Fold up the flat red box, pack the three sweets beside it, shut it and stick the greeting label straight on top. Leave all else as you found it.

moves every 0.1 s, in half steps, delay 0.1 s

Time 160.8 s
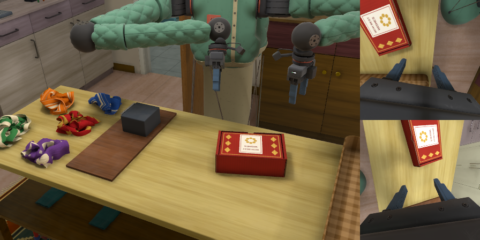C531 R525661557492587451485450415070e404617599 L592661536500600500564500577070e706599591

done
